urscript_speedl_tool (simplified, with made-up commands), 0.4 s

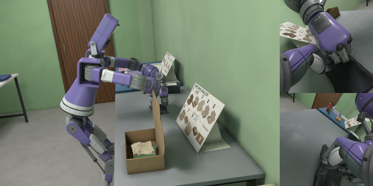R 36 737 1804, 0 100 2, -8 -2 100, 0, tips 14 37 124, 21 50 125, 3 49 125, -13 47 121. L 115 738 1811, 0 100 -1, -9 1 100, 0, tips 15 -36 125, 21 -50 126, 5 -50 125, -13 -47 122. Base. Camera 779, -3 33 95, 100 9 0

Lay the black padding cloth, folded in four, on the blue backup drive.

right: speedl(in_tool([0.000, 0.000, -0.052, 0.00, 0.00, 0.00]), a=5)
right: rq_move(255)
right: set_thumb([0.000, 0.000, 0.000])
right: set_index([0.000, 0.000, 0.000])
right: set_middle([0.000, 0.000, 0.000])
right: set_ring([0.000, 0.000, 0.000])
left: speedl(in_tool([0.000, 0.000, -0.051, 0.00, 0.00, 0.00]), a=5)
left: rq_move(255)
left: set_thumb([0.000, 0.000, 0.000])
left: set_index([0.000, 0.000, 0.000])
left: set_middle([0.000, 0.000, 0.000])
left: set_ring([0.000, 0.000, 0.000])
set_base([0.000, 0.000, 0.000])
